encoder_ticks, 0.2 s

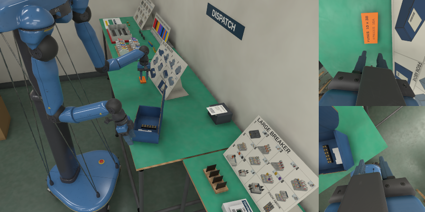R joints 3 -10 124 1 -94 -2, 434 -231 135, 34 0 -94, -2 -100 -1, 44. L joints 40 8 95 0 -102 56, 391 473 67, 1 -1 -100, 99 10 1, 33. Torso joints 799. Base. Camera 639 -1104 1076, -6 78 -63, 99 11 4
2082,1934,3462,2058,974,2030,44,2503,2135,3126,2054,884,2684,33,799,0,0,2048

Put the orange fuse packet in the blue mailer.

2082,1934,3461,2058,974,2030,44,2564,2165,3073,2048,909,2723,33,799,0,0,2048
